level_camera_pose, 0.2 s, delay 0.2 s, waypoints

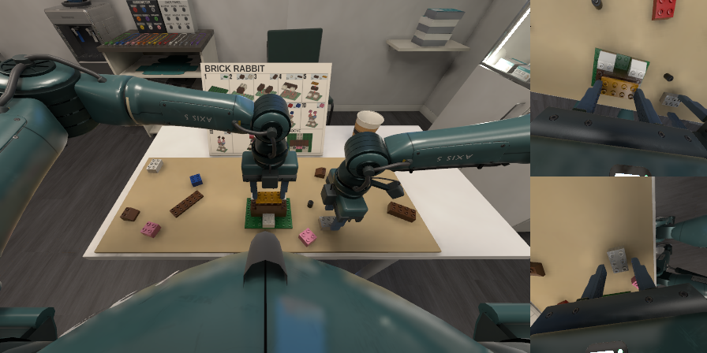R 170 427 239, 0 100 0, 2 0 -100, 46. L 9 381 276, 0 100 0, 100 0 1, 57. Base. Head 0 49. Camera 1214, 0 75 66, 100 0 0
R543607310500600500502500400046 L502595319500600500600500501057 B500500500 E500500

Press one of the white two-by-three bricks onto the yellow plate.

R543608310 L502596319501600500600499502047 E495500
